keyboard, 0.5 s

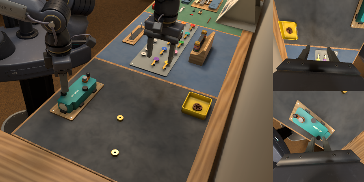R -182 561 666, 0 100 0, 29 0 -96, 26. L 110 510 773, 0 100 0, -91 0 42, 60. Base. Camera 643, 4 65 76, 100 -7 0

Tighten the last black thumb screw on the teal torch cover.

R> a3 f20 s2 q58
